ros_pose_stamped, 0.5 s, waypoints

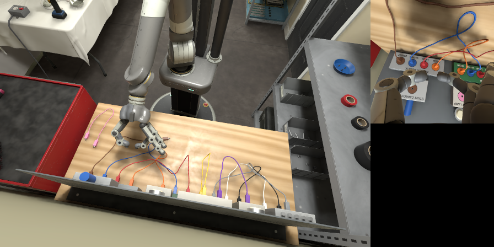R 576 -38 970, 75 8 -66, -20 97 -11, 20, tips 0 -23 158, 30 124 157, 0 21 160, -30 123 159. Base. Camera 760 216 1666, -45 -11 -89, -30 95 3
pose: {position: {x: 0.5765, y: -0.0382, z: 0.9697}, orientation: {x: -0.115, y: 0.904, z: -0.008, w: 0.411}}
gripper: {position: 0.0204}
thumb: {thumb_x: 0.0000, thumb_y: -0.0230, thumb_z: 0.1582}
index: {index_x: 0.0303, index_y: 0.1243, index_z: 0.1573}
middle: {middle_x: 0.0000, middle_y: 0.0206, middle_z: 0.1601}
ring: {ring_x: -0.0303, ring_y: 0.1226, ring_z: 0.1589}
base: {forward: 0.0000, left: 0.0000, turn_left: 0.000}

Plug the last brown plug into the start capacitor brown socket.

pose: {position: {x: 0.5234, y: -0.0024, z: 0.9397}, orientation: {x: -0.393, y: 0.835, z: 0.088, w: 0.376}}
gripper: {position: 0.0202}
thumb: {thumb_x: 0.0000, thumb_y: -0.0235, thumb_z: 0.1581}
index: {index_x: 0.0303, index_y: 0.1247, index_z: 0.1567}
middle: {middle_x: 0.0000, middle_y: 0.0205, middle_z: 0.1602}
ring: {ring_x: -0.0303, ring_y: 0.1260, ring_z: 0.1553}
base: {forward: 0.0001, left: 0.0000, turn_left: 0.000}
